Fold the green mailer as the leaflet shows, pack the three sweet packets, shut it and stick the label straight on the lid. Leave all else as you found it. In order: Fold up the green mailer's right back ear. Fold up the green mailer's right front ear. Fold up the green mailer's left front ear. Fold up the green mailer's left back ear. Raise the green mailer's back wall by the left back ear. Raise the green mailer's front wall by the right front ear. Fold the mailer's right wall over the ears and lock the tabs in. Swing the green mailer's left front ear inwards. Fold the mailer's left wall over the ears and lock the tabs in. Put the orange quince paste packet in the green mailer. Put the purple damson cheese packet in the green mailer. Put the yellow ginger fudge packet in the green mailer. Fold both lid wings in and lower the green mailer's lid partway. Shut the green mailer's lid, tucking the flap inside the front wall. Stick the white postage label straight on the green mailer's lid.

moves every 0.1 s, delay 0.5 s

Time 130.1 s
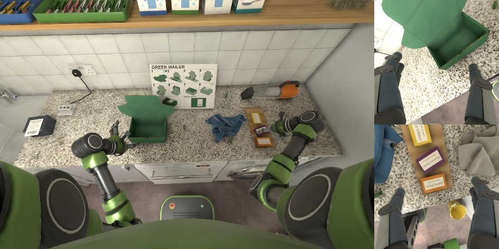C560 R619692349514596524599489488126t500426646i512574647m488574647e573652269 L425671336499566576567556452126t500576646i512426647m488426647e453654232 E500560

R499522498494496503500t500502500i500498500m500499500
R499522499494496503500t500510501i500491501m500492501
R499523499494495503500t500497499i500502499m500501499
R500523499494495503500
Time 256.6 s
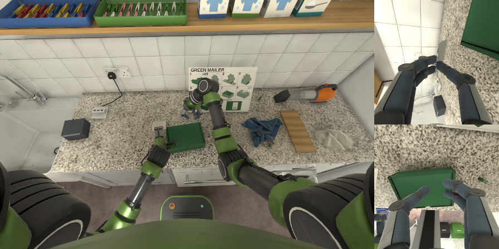C560 R505682370500600501598499519026t500478646i512521647m488521646e544645290 L465683348482530594505596471000t500506645i512494646m488493646e432653225 E500560

L528520498499501500500
L510527499497500499500
L502527498495500499500
L501524495493500498500
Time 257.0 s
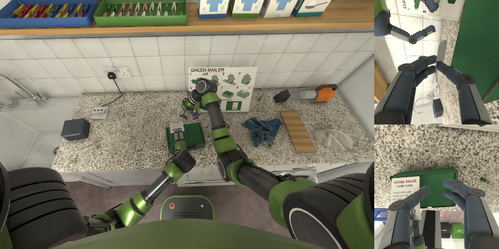C560 R504683369500600502598500519026t500478646i512521647m488521646e543645290 L490683345482526595505597474000t500506645i512494646m488493646e435655239 E500560

L501521492492501499500
L501516491492501499500
L501512492493500499500
L501508494
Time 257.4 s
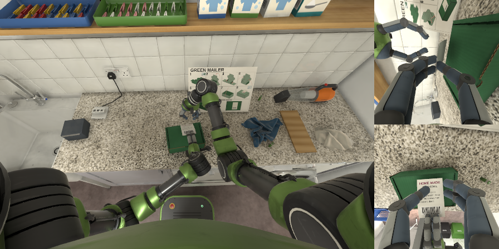C560 R503682369500600502598500519026t500478646i512521647m488521646e543645290 L503689344482526595505597475000t500506645i512494646m488493646e442656245 E500560

hold
L500501498
hold
hold
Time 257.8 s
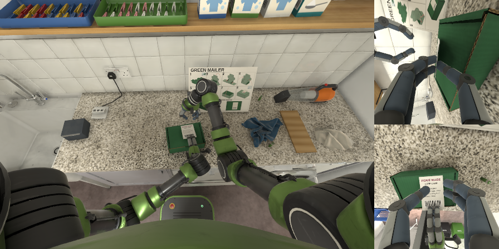C560 R504682369500600502598500519026t500478646i512521647m488521646e543645290 L504696342483533593506594467000t500506645i512494646m488493646e443656245 E500560

hold
hold
R499499499 L499500499
hold
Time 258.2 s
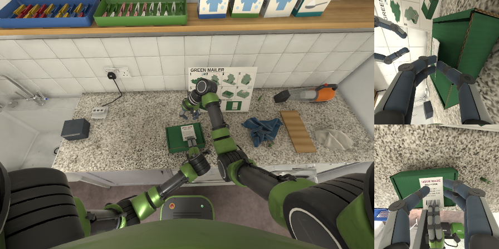C560 R503682369500600502598500519026t500478646i512521647m488521646e543645290 L504699341483537591507593463000t500506645i512494646m488493646e443656245 E500560

hold
hold
R493515484
R488531470
R490544463 L499499498
